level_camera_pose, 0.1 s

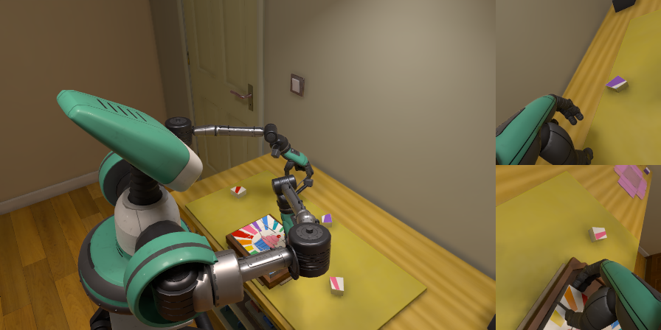R 134 884 871, -19 95 24, 56 30 -77, 37, tips 15 21 125, 24 72 125, 7 73 125, -10 42 60, -21 40 54. L 177 826 1139, 0 100 -1, -100 0 7, 47, tips 15 -16 124, 23 -78 125, 6 -78 125, -10 -40 66, -22 -39 59. Base. Camera 947, -1 55 83, 100 2 0
R533721468481595524556530423037t500500500i500500500m500500500r500500500l500500500 L544707535500600499400500507047t500500500i500500500m500500500r500500500l500500500 B500500500

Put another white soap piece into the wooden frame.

R533721469481595524556530423045t500496500i500505500m500504500r500500502l500499502 Li500501500m500501500
